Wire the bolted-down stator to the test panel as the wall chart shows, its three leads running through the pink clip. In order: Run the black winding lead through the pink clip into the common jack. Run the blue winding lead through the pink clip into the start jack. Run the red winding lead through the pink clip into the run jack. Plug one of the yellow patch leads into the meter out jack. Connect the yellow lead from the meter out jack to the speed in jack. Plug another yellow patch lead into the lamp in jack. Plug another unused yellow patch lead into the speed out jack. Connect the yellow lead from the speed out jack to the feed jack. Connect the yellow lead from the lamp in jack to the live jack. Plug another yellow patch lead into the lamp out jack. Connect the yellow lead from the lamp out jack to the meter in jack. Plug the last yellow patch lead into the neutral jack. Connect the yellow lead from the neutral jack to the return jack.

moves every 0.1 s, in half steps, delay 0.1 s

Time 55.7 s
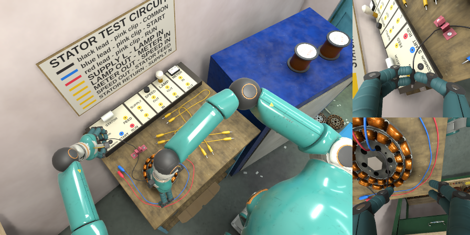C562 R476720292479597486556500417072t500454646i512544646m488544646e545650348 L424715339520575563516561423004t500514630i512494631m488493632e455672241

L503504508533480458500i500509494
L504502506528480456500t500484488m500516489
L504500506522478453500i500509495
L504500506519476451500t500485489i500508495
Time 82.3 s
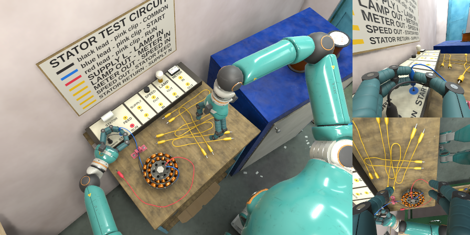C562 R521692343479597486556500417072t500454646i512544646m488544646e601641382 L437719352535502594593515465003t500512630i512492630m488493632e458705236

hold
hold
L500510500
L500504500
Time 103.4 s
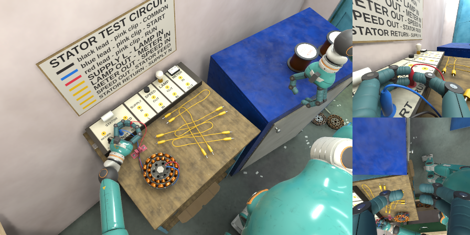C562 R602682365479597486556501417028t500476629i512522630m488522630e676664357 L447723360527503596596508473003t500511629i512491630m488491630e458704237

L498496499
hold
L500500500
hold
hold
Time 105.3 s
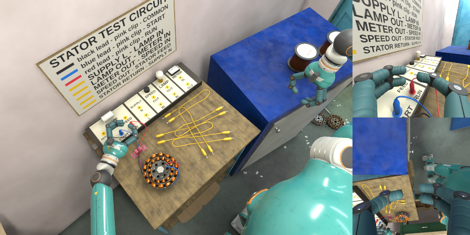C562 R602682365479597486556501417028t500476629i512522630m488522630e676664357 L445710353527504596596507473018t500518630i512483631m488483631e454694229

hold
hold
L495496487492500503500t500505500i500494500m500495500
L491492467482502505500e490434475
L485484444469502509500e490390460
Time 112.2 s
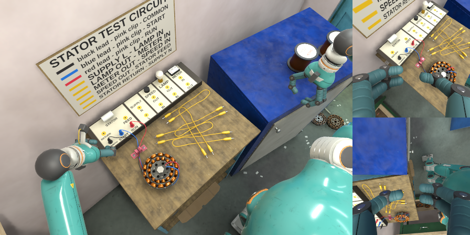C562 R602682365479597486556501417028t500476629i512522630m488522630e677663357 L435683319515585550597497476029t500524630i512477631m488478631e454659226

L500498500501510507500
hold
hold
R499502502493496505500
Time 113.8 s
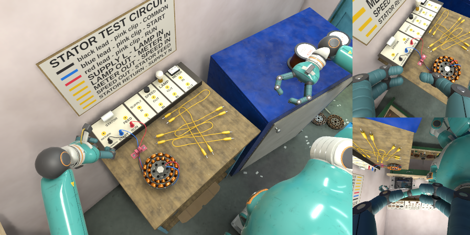C562 R589685366435538434574513434029t500476630i512522630m488522630e680672352 L435683319514586549594504467029t500524630i512477631m488478631e454659226

R419508503487510551500e471466537
R407508504493514543500e459464549
R400508505499520535500e447462555
R394504505504522524500e446460552
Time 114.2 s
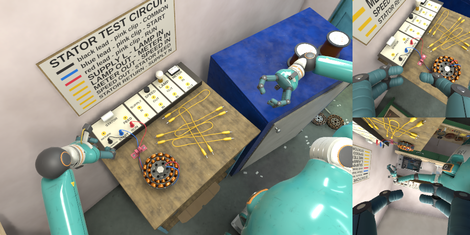C562 R572686367423504436562531428029t500476630i512522630m488522630e674666360 L435683319514586549594504467029t500524630i512477631m488478631e454659226

R390504503509524513500e444468548
R389500500513526504500
R389500500515528496500
R391498501517530488500
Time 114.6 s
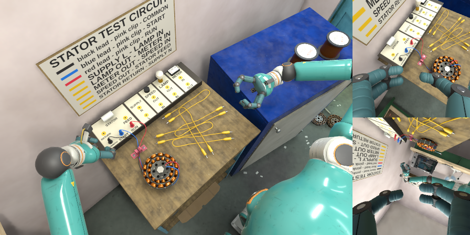C562 R548687369413497451544542420029t500476630i512522630m488522630e662659371 L435683319514586549594504467029t500524630i512477631m488478631e454659226

R391500501516530481500
R389502500515530474500
R390506498517530468500
R394514498521530461500
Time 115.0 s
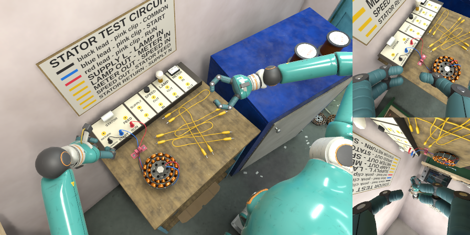C562 R520688370405517475530547417029t500476630i512522630m488522630e644653381 L435682319514586549594504467029t500524630i512477631m488478631e454659226

R402522497523528458500e390464527
R412526498523526456500e380456516
R423534499523522451500e369446500
R436542498520520450500e368440484
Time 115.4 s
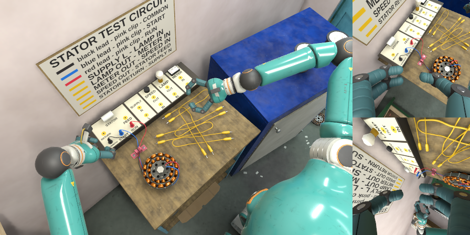C562 R502694371411545496529550419029t500476630i512522630m488522630e625647384 L435682319514586549594504467029t500524630i512477631m488478631e455658226

R448546497518518449500e368444470
R461550497514518447500e374456462
R470556499509516444500
R478558500503514444500
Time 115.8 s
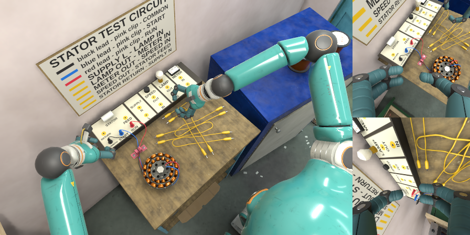C562 R491705371435575514537548420029t500476630i512522630m488522630e597636379 L435682319514586549594504467029t500524630i512477631m488478631e454659226

R483560499496512447500
R488560497494510457500
R491554496496508467500
R496540498498506481500
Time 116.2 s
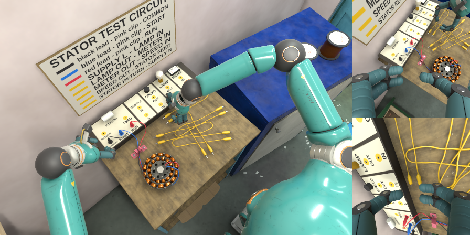C562 R488719371469593518545531416029t500476630i512522630m488522630e575639372 L435683319514586549594504467029t500524630i512477631m488478631e454659226

R498526499
hold
R500504500500500500500
hold
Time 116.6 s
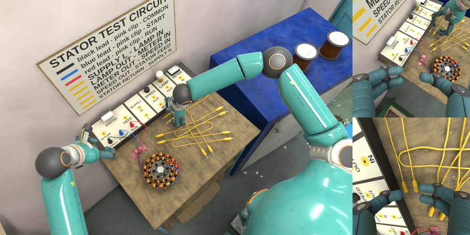C562 R487725371478596518545526415029t500476630i512522630m488522630e569643371 L435682319514586549594504467029t500524630i512477631m488478631e454659226

R500500500
R500500500t500506500i500496500m500496500
R500508500i500495500m500495500
R498518499e492500494
R498526499t500504498i500497499m500497499e488508497
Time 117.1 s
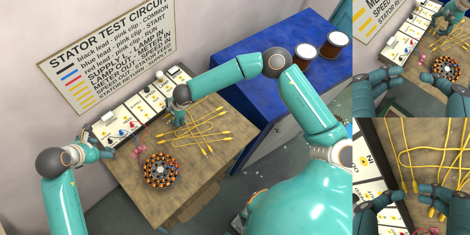C562 R487727371478596517545526415020t500481630i512519630m488519630e569643371 L435683319514586549594504467029t500524630i512477631m488478631e454659226

R498526499t500501500i500499500m500499500e491512500
R500522500t500503497i500495498m500495498
R500518500t500499501i500500501m500500501
R500512500i500500501m500500501
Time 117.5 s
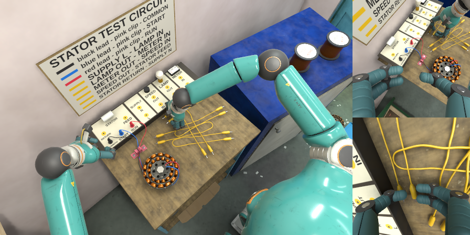C562 R487732371478596517545526415014t500484628i512516629m488516629e567645370 L435683319514586549594504467029t500524630i512477631m488478631e454659226

R500510500
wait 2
R500502500
Ri500501500
Rt500504500i500496500m500496500
Rt500505500m500495500
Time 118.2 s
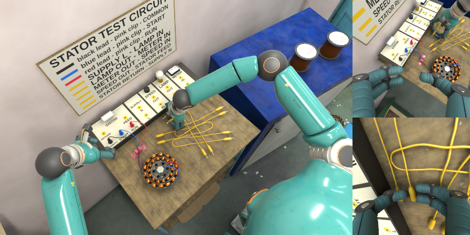C562 R487733371478596517545526415016t500483629i512516630m488516631e567646370 L435683319514586549594504467029t500524630i512477631m488478631e454659226

Ri500496501m500495500
Rt500504500i500495500m500495500
Rt500503500i500495500m500495500
Rt500503500i500495500m500495500
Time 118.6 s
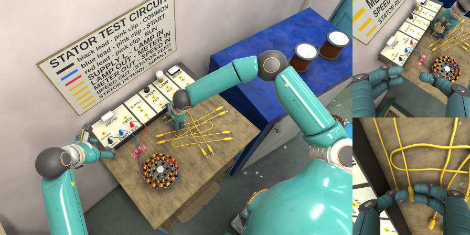C562 R487733371478596517545526415007t500487630i512512631m488511631e567646370 L435683319514586549594504467029t500524630i512477631m488478631e454659226

Rt500499499i500495500m500500499
Rt500504497i500498499m500496498
Rt500511492i500492495m500491494
Rt500518487i500487490m500486491
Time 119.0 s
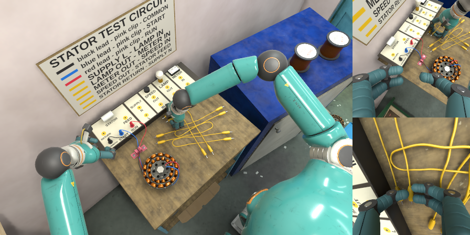C562 R487733371478596517545526415005t500487630i512509631m488510631e567646370 L435683319514586549594504467029t500524630i512477631m488478631e454659226

Rt500519486i500485490m500484490
R500496500t500520485i500484489m500483490
R500490500
R500476500
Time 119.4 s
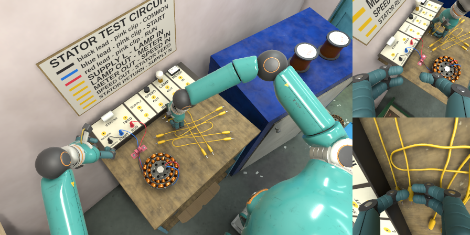C562 R487733371478596517545526415004t500488630i512509631m488510631e567646370 L435683319514586549594504467029t500524630i512477631m488478631e454659226

R498464499
R498464499
R500474500
R500486500
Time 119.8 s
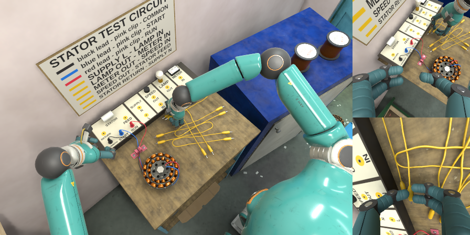C562 R487727371478596518545526415004t500488631i512508631m488509631e569644370 L435682319514586549594504467029t500524630i512477631m488478631e454659226

hold
hold
hold
hold
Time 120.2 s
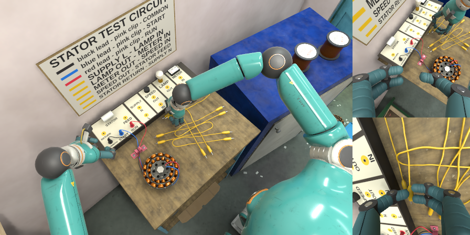C562 R487725371478596517545526415004t500488631i512508631m488509631e569643370 L435683319514586549594504467029t500524630i512477631m488478631e454659226

hold
hold
R500512500
R500526500e492508498
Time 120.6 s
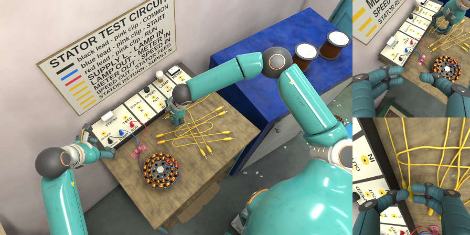C562 R487725371478596517545526415004t500488631i512508631m488509631e569643370 L435683319514586549594504467029t500524630i512477631m488478631e454659226

R502532501t500521483e492508498
R502530501
R500524500
R500518500
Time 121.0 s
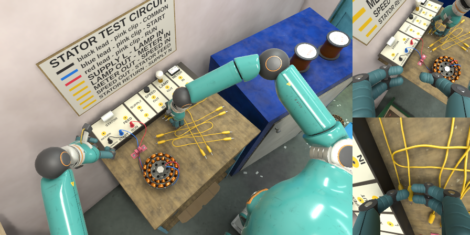C562 R487731371478596518545526415004t500488631i512508631m488509631e568645370 L435682319514586549594504467029t500524630i512477631m488478631e455658226

hold
hold
hold
Rt500512492i500492495m500492496
Rt500500499i500499500m500499500
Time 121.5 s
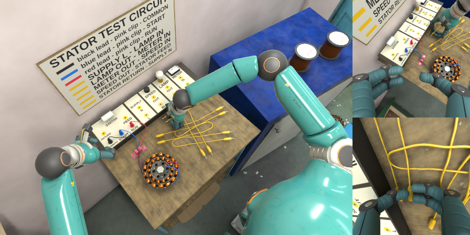C562 R487733371478596517545526415004t500488631i512508631m488509631e567646370 L435683319514586549594504467029t500524630i512477631m488478631e455659226

Rt500498500i500501500m500501500
Rt500497500i500503500m500503500
Rt500496500i500505500m500505500
Rt500494500i500508500m500507500
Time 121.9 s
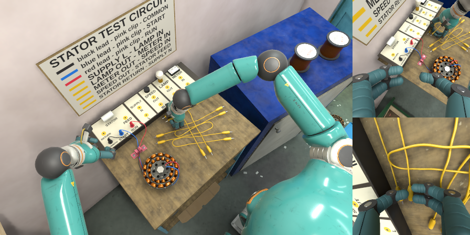C562 R487733371478596517545526415006t500486631i512509631m488510631e567646370 L435683319514586549594504467029t500524630i512477631m488478631e454659226

Rt500496499
Rt500498499
Rt500500499
hold
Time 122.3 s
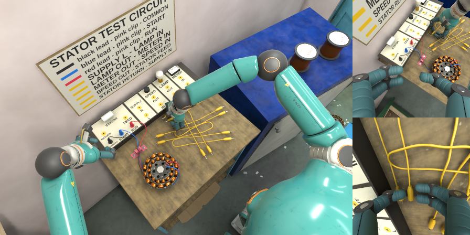C562 R487733371478596517545526415018t500481630i512517631m488517631e567646370 L435683319514586549594504467029t500524630i512477631m488478631e454659226

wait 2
R499502502502500496500
R499504502503498493500
R497504501503498493500
hold
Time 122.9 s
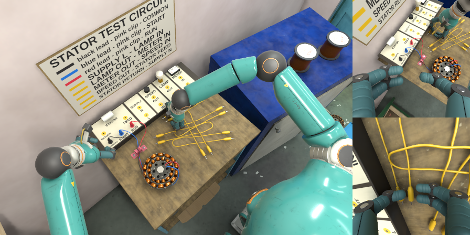C562 R487733371480596519547526415018t500481630i512517631m488517631e566646370 L435682319514586549594504467029t500524630i512477631m488478631e455659226

hold
R499500502
R498500504
R496502503500502500500
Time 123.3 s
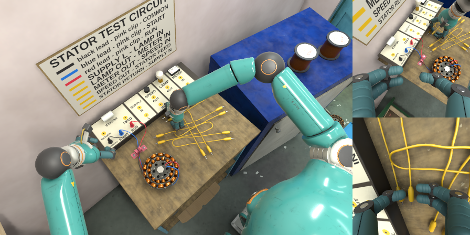C562 R487733371482596519547526416018t500482629i512517631m488517631e565647369 L435683319514586549594504467029t500524630i512477631m488478631e455659226

R496506503
hold
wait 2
Rt500505500i500495500m500495499
hold
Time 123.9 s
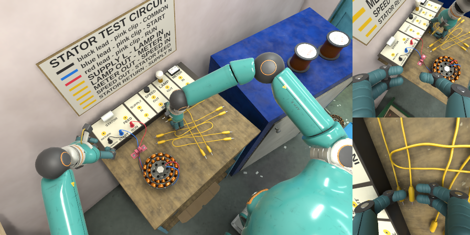C562 R486733371482596520546526415017t500483629i512517630m488517631e565647369 L435682319514586549594504467029t500524630i512477631m488478631e455659226

Rm500495500
Rt500503500i500495500m500495500
Rt500503500m500495500
Rt500503500i500496500m500495500
